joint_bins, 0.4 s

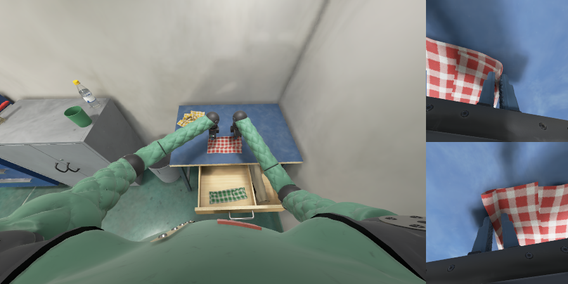R joints 20 16 -23 89 20 -98 -68, 768 -200 826, 7 0 -100, -100 0 -7, 16. L joints 41 16 -63 81 39 -88 -36, 768 -31 825, 7 0 -100, 100 -1 7, 9. Torso joints 905. Base. Camera 139 -5 1654, 58 -3 -81, -5 -100 0

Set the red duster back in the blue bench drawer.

130 128 128 127 129 127 128 79 129 127 128 127 129 127 127 78 128 128 128 128
